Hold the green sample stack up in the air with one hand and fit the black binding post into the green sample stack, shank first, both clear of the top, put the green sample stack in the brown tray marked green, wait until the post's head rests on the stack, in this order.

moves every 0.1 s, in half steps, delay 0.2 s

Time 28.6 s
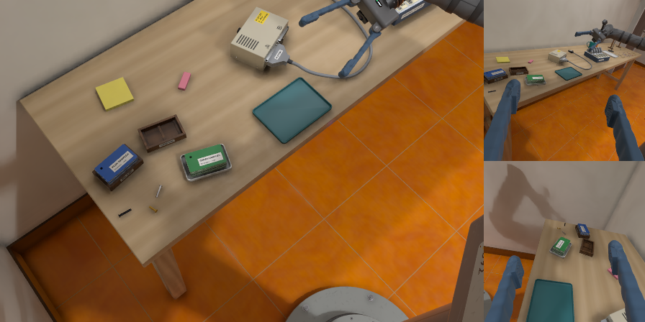C563 R550695414423529443436463567124e668676403 L508678261511522597599494490124e561712165

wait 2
L500496507503502501500
L498492518507502503500e491500504
L498484533513504506500e486500507
L499478549517506508500e478500507
L498470563523508509500e473500513
L498464578527508508500e465500516
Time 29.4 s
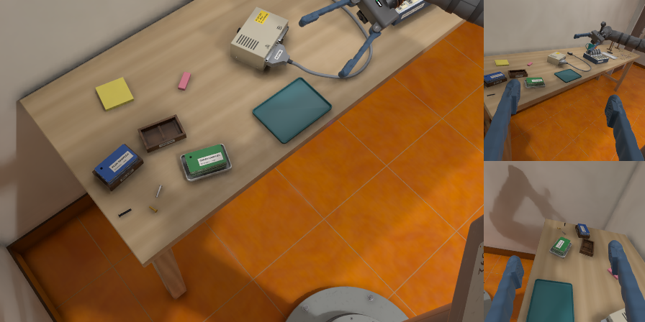C563 R550695414423529443436463567124e668676403 L508677264512518598599496488124e559712166

L498458588533506507500e460500519
L499454597538506506500e458500523
L498454602538502504500e454498525
L497456608539500501500e450496526
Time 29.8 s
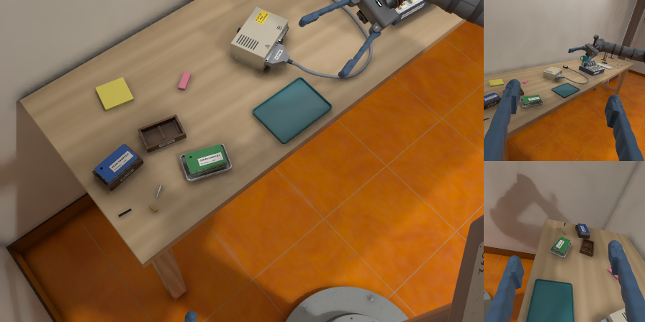C563 R550695414423529443436463567124e668676403 L507671276516504599599503484124e552712169

L494464611537496497500e448494527
L491474614533492492500e445492526
L488490613528486489500e445488526
L485508613521482484500e447486525
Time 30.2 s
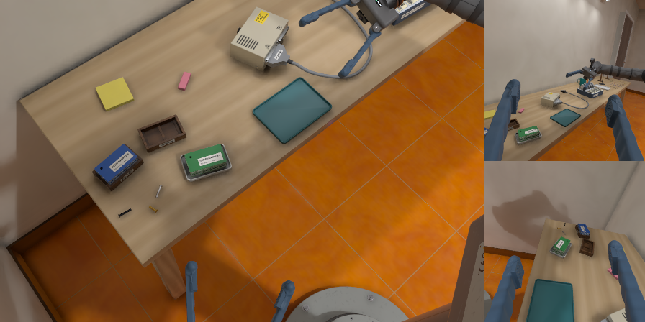C563 R550695414423529443436463567124e668676403 L507665292517485597598507484124e543711173

L482532608512478482500e446482524
L479556602504474481500e448480522
L477582596495472482500e448478520
L478604586485470481500e449474517
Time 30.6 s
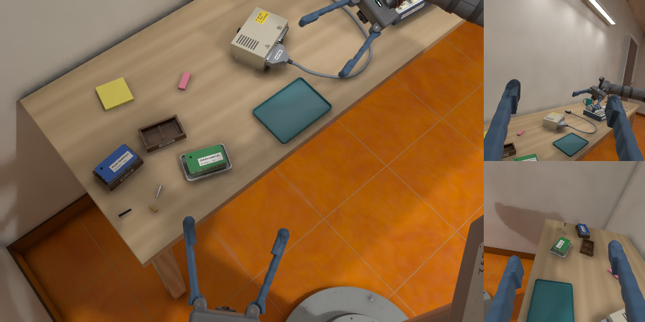C563 R550695414423529443436463567124e668676403 L505665310507473596600501492124e535709177

L479624574476468485500
L480638556468468488500
L481648541464468493500e455470508
L482648524463470495500
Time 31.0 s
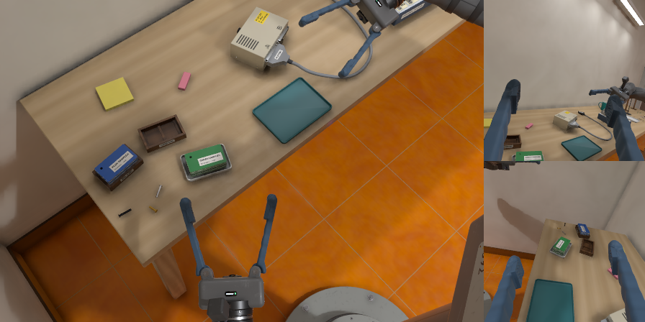C563 R550695414423529443436463567124e668676403 L502681323490479597599492508124e528706180

L486644512463474498500
L488634500461478499500
L490618492465482501500
L493600486468484502500
